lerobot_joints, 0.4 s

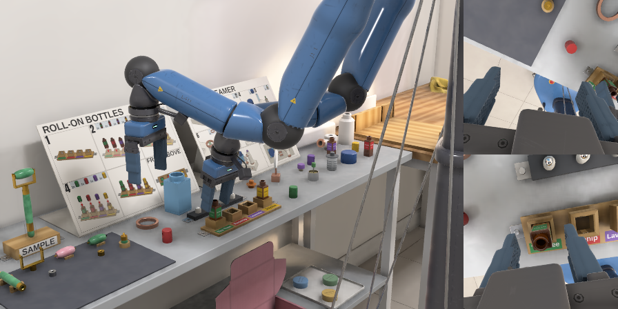R joints -48 20 69 -13 -83 65, 452 123 75, 24 -7 -97, -28 -96 0, 56. L joints 12 18 97 0 -115 -12, 522 309 207, 0 0 -100, 0 -100 0, 94. Torso joints 818. Base. Camera -252 1427 681, 43 -85 -31, -90 -45 -1
{"right_j1.pos": -48.1, "right_j2.pos": 20.0, "right_j3.pos": 68.9, "right_j4.pos": -13.0, "right_j5.pos": -82.7, "right_j6.pos": 65.3, "right_grip.pos": 60, "left_j1.pos": 11.9, "left_j2.pos": 18.2, "left_j3.pos": 96.8, "left_j4.pos": 0.0, "left_j5.pos": -115.1, "left_j6.pos": -11.9, "left_grip.pos": 100, "t1.pos": 818.4, "forward.pos": 0.0, "left.pos": 0.0, "turn_left.pos": 0.0}

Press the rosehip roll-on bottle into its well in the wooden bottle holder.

{"right_j1.pos": -44.5, "right_j2.pos": 13.0, "right_j3.pos": 89.6, "right_j4.pos": -11.7, "right_j5.pos": -96.3, "right_j6.pos": 59.2, "right_grip.pos": 60, "left_j1.pos": 11.9, "left_j2.pos": 18.2, "left_j3.pos": 96.9, "left_j4.pos": 0.0, "left_j5.pos": -115.1, "left_j6.pos": -11.9, "left_grip.pos": 100, "t1.pos": 818.3, "forward.pos": 0.0, "left.pos": -0.1, "turn_left.pos": 0.0}
